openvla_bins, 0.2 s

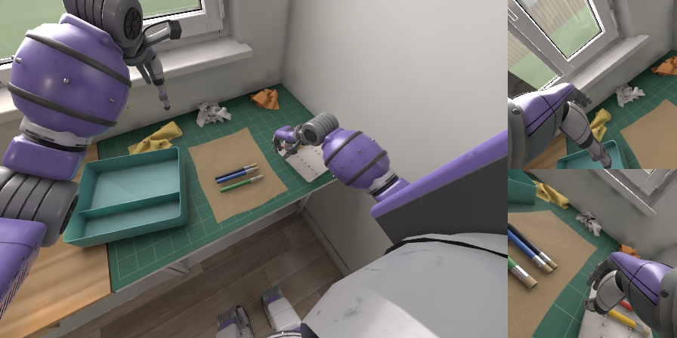R 101 -60 701, 0 56 83, -53 -70 47, 24, tips 15 27 124, 24 66 126, 6 66 125, -10 41 66. L -230 -196 485, 0 55 83, 40 77 -51, 96, tips 15 12 123, 21 -106 124, 4 -106 125, -13 -107 122. Base. Head -23 56. Camera 601, 0 -55 -83

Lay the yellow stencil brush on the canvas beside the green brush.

153 113 138 129 126 125 63 128 128 128 128 128 128 128 128 128 128 128 128 128 128 128 128 128 128 255 128 128 128 128 128 128 128 128 128 128 128 128 128 128 128 128 128
